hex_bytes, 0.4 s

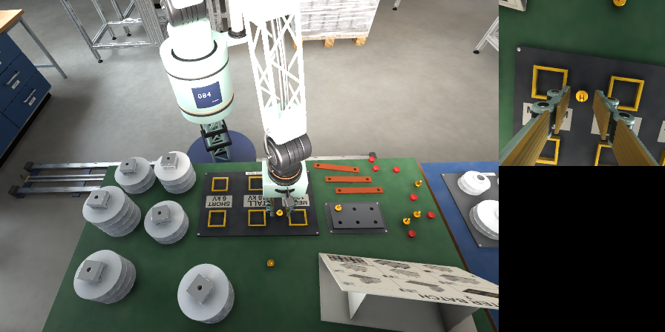R 61 796 369, 0 100 0, -100 0 1, 42. Base. Camera 852, -5 82 57, 100 6 0

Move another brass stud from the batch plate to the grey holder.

7FA7FB8C4800800800C31800800800
